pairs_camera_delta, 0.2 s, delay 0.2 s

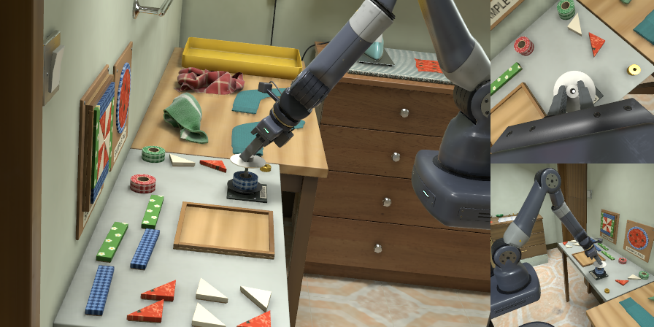R 8 -23 1789, -59 62 52, 44 -29 85, 23. Base. Camera 736, 11 -92 -37

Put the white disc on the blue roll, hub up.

position x=-2 y=+13 z=+5 grip=-23 | base forward=+0 left=+0 turn_left=+0.0
